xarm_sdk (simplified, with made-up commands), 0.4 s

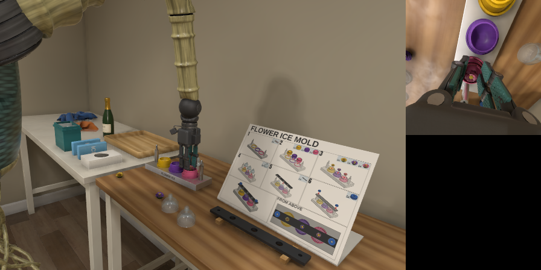R 684 -267 78, 1 0 -100, 98 -21 1, 30. Base. Camera -172 -769 451, 86 44 -25, 47 -88 6
arm.set_servo_cartesian([684.2, -267.5, 77.9, 179.4, -0.2, 77.8])
arm.set_gripper_position(226)
base.move(0.0, 0.0, 0.0)

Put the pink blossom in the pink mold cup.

arm.set_servo_cartesian([683.5, -267.3, 77.6, 179.4, -0.2, 77.7])
arm.set_gripper_position(469)
base.move(0.2, 0.0, 0.0)
